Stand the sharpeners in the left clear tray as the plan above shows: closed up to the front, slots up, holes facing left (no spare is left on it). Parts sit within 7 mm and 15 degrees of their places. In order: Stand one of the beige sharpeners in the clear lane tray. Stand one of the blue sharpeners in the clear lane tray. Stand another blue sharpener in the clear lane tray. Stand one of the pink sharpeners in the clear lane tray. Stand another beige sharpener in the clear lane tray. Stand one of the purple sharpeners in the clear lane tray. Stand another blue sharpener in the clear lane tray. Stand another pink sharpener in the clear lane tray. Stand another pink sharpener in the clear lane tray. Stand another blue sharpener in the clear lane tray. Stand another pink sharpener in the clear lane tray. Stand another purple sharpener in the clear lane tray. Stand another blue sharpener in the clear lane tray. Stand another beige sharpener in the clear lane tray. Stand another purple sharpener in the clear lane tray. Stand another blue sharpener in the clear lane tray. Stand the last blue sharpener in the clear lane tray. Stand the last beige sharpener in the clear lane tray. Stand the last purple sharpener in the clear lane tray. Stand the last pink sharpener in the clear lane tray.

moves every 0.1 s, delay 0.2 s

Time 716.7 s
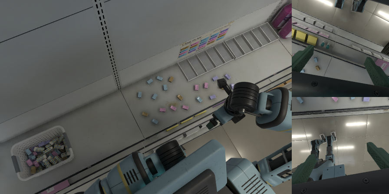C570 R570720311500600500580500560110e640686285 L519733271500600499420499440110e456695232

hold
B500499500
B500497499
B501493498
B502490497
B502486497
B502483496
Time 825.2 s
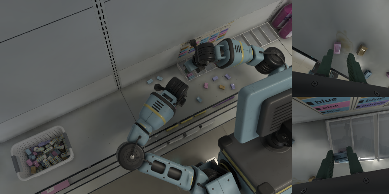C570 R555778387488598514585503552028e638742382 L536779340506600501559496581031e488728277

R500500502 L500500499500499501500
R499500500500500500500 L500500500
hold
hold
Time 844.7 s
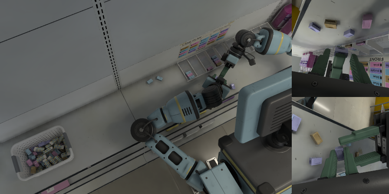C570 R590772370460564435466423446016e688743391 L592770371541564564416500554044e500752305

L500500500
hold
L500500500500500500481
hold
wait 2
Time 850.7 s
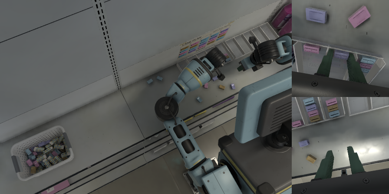C570 R618769385492599515589500546031e697734389 L572788388492598516411500454031e523743324

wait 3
R500500500500499500513 L500494500
L500487499
L501477499
L499472499
L489476498501499501500
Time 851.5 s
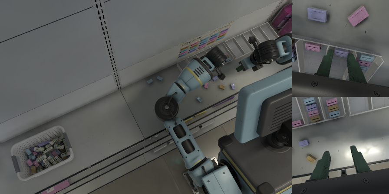C570 R618769385492599515588500547044e697734389 L572785388492598516411500454031e523741324

L475486495503498502500
L458495491505497503500
L444500487507496505500
L438504485508496506500
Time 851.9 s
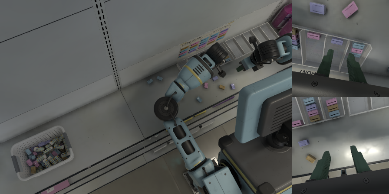C570 R618769385492599515588500547044e697734389 L567776387490598518412500453031e520736322

L438504486508496505500
L439504486508496505500
L438503486508496505500
L438503486508496505500
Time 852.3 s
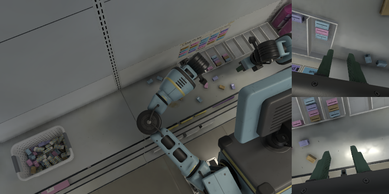C570 R618769385492599515588500547044e697734389 L542776381482594528415499448031e503738308

L440503486507496505500
L451503488506497504500
L465502492505497503500
L482501496
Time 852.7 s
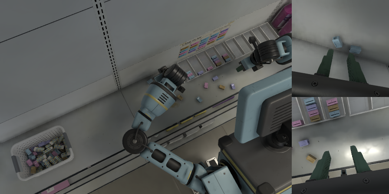C570 R618769385492599515588500547044e697734389 L516778376474589537418500443031e491741290

L495500499
hold
hold
L500500500500500500511
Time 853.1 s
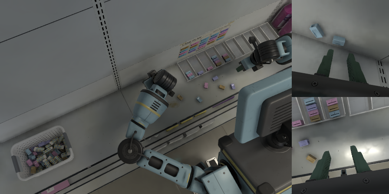C570 R618769385492599515588500547044e697734389 L506778374471587541419500441031e488743283

hold
hold
hold
L501501500
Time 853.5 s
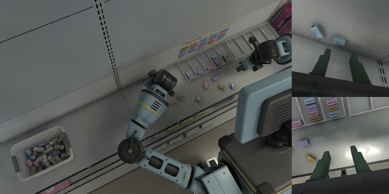C570 R618769385492599515588500547044e697734389 L506778374471587541419500441042e488742283

L504505501
L506509502
L505515502
L503518501
L501517500
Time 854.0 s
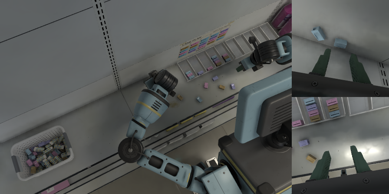C570 R618769385492599515588500547044e697734389 L508780374471587541419500441042e488743284

L500512500
L500506500
hold
hold
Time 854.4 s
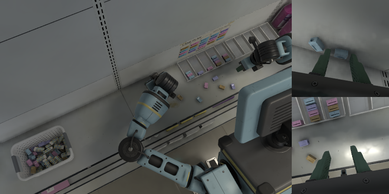C570 R618769385492599515588500547044e697734389 L509787374471587541419500441042e488746284

L500500500500501500483
hold
hold
hold
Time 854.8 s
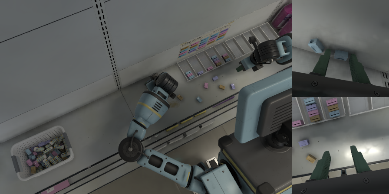C570 R618769385492599515588500547044e697734389 L509787374471587541419500442033e488747284

L500499500
L500492499500499500495
L501485497500497500500
L506482487499489500500
L511484474499478500500
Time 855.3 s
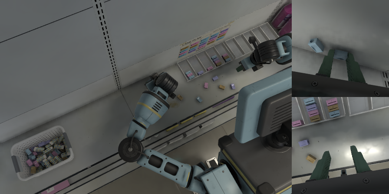C570 R618769385492599515588500547044e697734389 L509786374471587541419500441028e488746284

L515491464500469500500e503489506
L517498460500466500500e503488506
L512505471500476500500e503491505
L506510486500488500500e502495503
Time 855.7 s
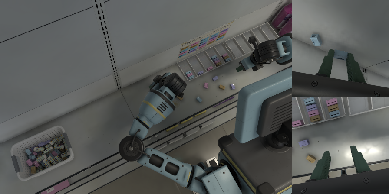C570 R618769385492599515588500547044e697734389 L513780364461587531439500421028e489742286

L502516495499495500500
L500517499
L500513500500500500500
L500507500
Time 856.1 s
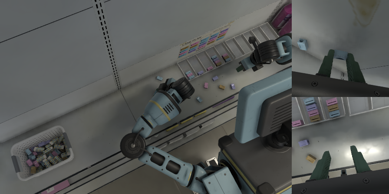C570 R618769385492599515588500547044e697734389 L516784356454587521459500409028e490740287

hold
L500501500
hold
hold
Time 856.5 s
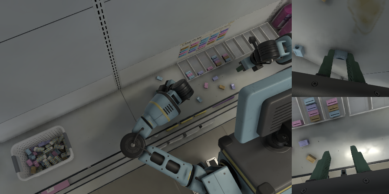C570 R618769385492599515588500547044e697734389 L516787356454586521459500409028e489742287

L500501500500500500514
hold
hold
hold
R495500497500497502500 L500496500
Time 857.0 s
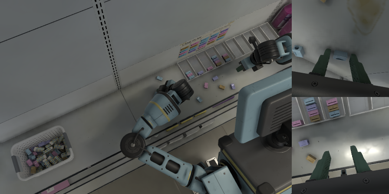C570 R618769385492599515588500547044e697734389 L516788356454586520459500409042e489742287

R487500492500492505500 L500491500
R475500486500484509500 L500484500501498499500e501490500
R463499480501476513500 L500480500502494496500e501482498
R455498476503471516500 L500482500505485492500e501485498
